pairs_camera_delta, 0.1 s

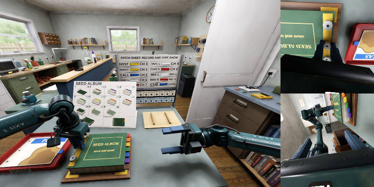R 94 182 367, -100 9 -4, 6 90 42, 96. L -266 228 424, 0 90 44, -99 -6 13, 20. Base. Camera 470, 0 -90 -43

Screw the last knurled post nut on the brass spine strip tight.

R: position x=+0 y=+0 z=+0 | L: position x=+1 y=+0 z=+1 rotation rx=+0.5 ry=+26.9 rz=+13.3 grip=-6 | base forward=+0 left=+0 turn_left=+0.0
